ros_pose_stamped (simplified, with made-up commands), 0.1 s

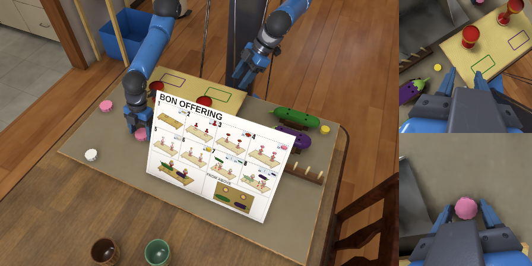R 568 -155 751, 18 0 -98, 0 -100 0, 67. L 309 128 903, 36 -35 -86, -70 -71 0, 46. Base. Camera 1035 346 1595, -53 -28 -80, -44 90 -3
right_pose: {position: {x: 0.5677, y: -0.1546, z: 0.7510}, orientation: {x: -0.996, y: 0.000, z: -0.088, w: 0.000}}
right_gripper: {position: 0.0669}
left_pose: {position: {x: 0.3093, y: 0.1275, z: 0.9035}, orientation: {x: 0.893, y: -0.366, z: 0.242, w: 0.099}}
left_gripper: {position: 0.0460}
base: {forward: 0.0000, left: 0.0000, turn_left: 0.000}

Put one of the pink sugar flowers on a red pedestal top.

right_pose: {position: {x: 0.5679, y: -0.1545, z: 0.7507}, orientation: {x: -0.996, y: 0.001, z: -0.088, w: 0.000}}
right_gripper: {position: 0.0469}
left_pose: {position: {x: 0.3092, y: 0.1277, z: 0.9036}, orientation: {x: 0.893, y: -0.366, z: 0.242, w: 0.099}}
base: {forward: 0.0000, left: -0.0001, turn_left: 0.000}
